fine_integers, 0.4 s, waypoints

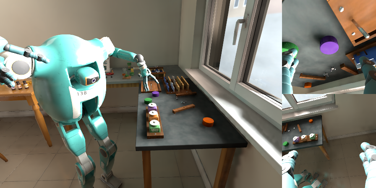R 319 -265 427, 57 52 -64, 59 -80 -13, 126, tips 0 -75 146, 12 74 147, -12 74 147. L 185 517 84, 46 9 -88, -2 100 9, 126, tips 0 73 146, 12 -74 147, -12 -73 147. Base. Camera 851 -380 523, -60 68 -41, 76 64 -5
31868,-26470,42726,-24462,-7239,-10773,12610,0,-7489,14559,1152,7363,14674,-1151,7363,14674,18537,51657,8437,13,26631,1321,12610,0,7325,14594,1151,-7361,14701,-1152,-7313,14686,0,0,0

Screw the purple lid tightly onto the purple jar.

31868,-26471,42724,-24461,-7238,-10772,12610,0,-7487,14559,1151,7361,14675,-1152,7361,14675,18926,51786,7971,28,27400,1194,10757,0,6234,14526,1151,-6170,14672,-1152,-6062,14655,-19,12,1
